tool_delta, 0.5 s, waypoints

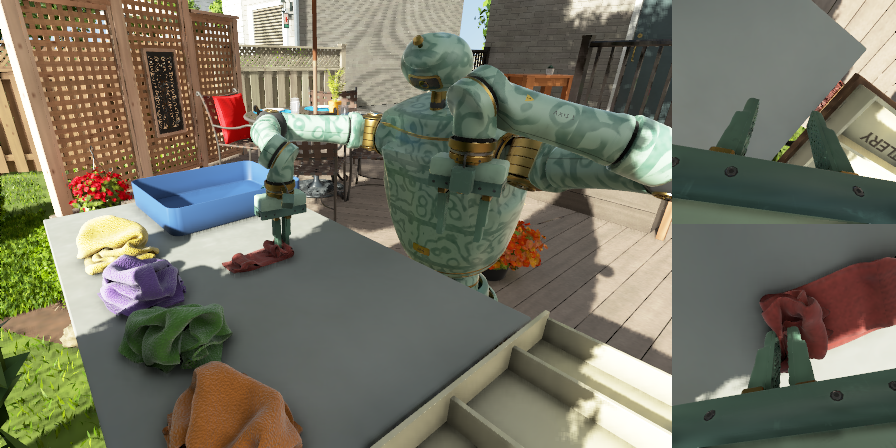R -126 403 837, -1 100 0, -85 -1 -53, 9. L 208 260 591, 0 100 0, 86 0 -51, 50. Base. Camera 1232, 0 39 92, 100 -1 0

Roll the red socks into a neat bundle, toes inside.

R495463485506500492496 L500500500 B500500500
